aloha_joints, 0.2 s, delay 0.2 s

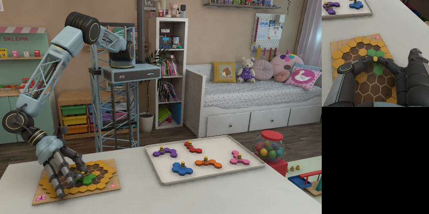R joints 41 70 -16 73 -107 -74 122, 716 -467 48, 54 56 -62, 77 -63 10, 8, tips 0 -17 175, 30 102 174, 0 15 177, -30 102 174. Torso joints 550. Camera 1459 -605 541, -79 52 -32, 54 84 2
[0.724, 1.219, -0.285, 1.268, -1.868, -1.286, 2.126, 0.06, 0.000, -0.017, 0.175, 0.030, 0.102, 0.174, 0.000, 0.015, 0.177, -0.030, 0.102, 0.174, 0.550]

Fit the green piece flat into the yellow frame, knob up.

[0.723, 1.220, -0.285, 1.268, -1.867, -1.284, 2.126, 0.00, 0.000, -0.003, 0.169, 0.030, 0.108, 0.170, 0.000, -0.005, 0.168, -0.030, 0.108, 0.170, 0.550]
